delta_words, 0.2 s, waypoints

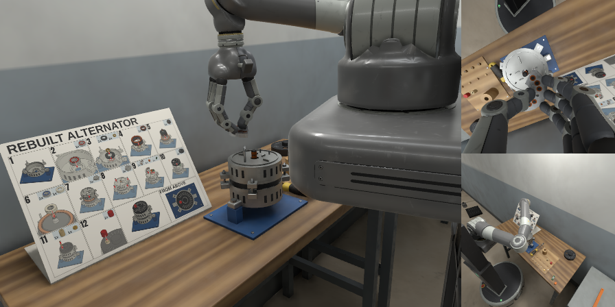R -1 196 839, 0 100 0, -95 0 -31, 15, tips 0 -17 176, 30 15 178, 0 21 177, -30 15 179. Base. Camera 433, -2 31 95, 100 7 0

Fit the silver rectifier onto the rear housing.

R right 11 down 2 near 18 ccw 20 close 15t500509496i500494498m500499500r500492497 B500500500
